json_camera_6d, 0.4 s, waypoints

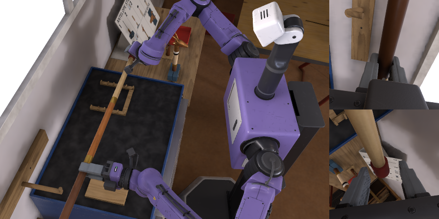R -126 -226 1409, -38 -12 92, -76 -52 -39, 50. L -255 192 1102, -98 -18 10, 3 -61 -79, 22. Base. Camera 1237, 6 -60 -80
{"right": {"position": [-0.126, -0.226, 1.409], "rotation": [-0.525, 0.844, -0.108, -0.760, -0.522, -0.387], "gripper": 0.050}, "left": {"position": [-0.255, 0.192, 1.102], "rotation": [-0.205, 0.775, -0.598, 0.028, -0.606, -0.795], "gripper": 0.022}, "base": [0.000, 0.000, 0.000]}

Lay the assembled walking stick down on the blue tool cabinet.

{"right": {"position": [-0.074, -0.280, 1.433], "rotation": [-0.527, 0.843, -0.107, -0.760, -0.523, -0.385], "gripper": 0.050}, "left": {"position": [-0.246, 0.159, 1.166], "rotation": [-0.200, 0.781, -0.592, -0.300, -0.624, -0.721], "gripper": 0.000}, "base": [0.000, 0.000, 0.000]}
